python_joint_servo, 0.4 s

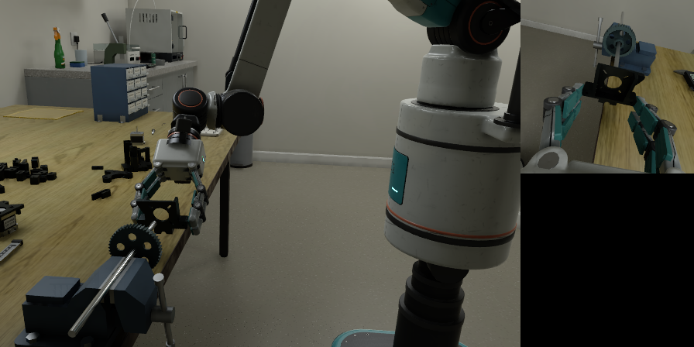R joints -15 65 162 52 79 -80, 604 356 70, -2 80 -60, 100 0 -3, 81. Torso joints 146. Camera 415 1008 362, 5 -95 -30, -100 -7 4
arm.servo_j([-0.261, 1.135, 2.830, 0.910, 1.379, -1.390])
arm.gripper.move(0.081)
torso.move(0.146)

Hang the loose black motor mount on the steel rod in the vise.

arm.servo_j([-0.297, 1.153, 2.827, 0.922, 1.338, -1.369])
arm.gripper.move(0.073)
